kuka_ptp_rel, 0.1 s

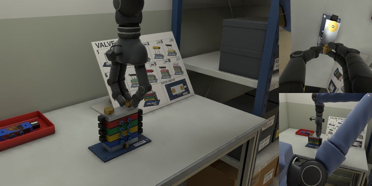R joints 144 35 -120 117 -75 39 165, 627 -177 141, 0 0 -100, 100 2 0, 13, tips 0 -18 176, 15 17 177, -15 18 177. Torso joints 412. Base. Camera 152 331 427, 61 -71 -36, -76 -65 0

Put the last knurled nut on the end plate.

PTP_REL {A1 -0.01, A2 0.02, A3 -0.07, A4 -0.10, A5 -0.04, A6 -0.02, A7 -0.16}
GRIP(0.5)
SET_thumb({thumb_x 0.0, thumb_y -10.0, thumb_z 3.0})
SET_index({index_x 0.0, index_y 7.0, index_z 3.0})
SET_middle({middle_x 0.0, middle_y 7.0, middle_z 3.0})
